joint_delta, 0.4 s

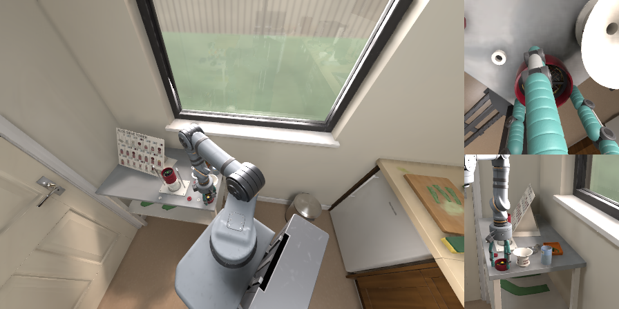R joints 68 -61 78 112 2 -11 -32, 398 -180 28, 0 0 -100, 46 -89 0, 74. Torso joints 937. Base. Camera -14 106 989, 40 -53 -75, -80 -60 0

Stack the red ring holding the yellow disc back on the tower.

R498494455534498512503495 B500500500
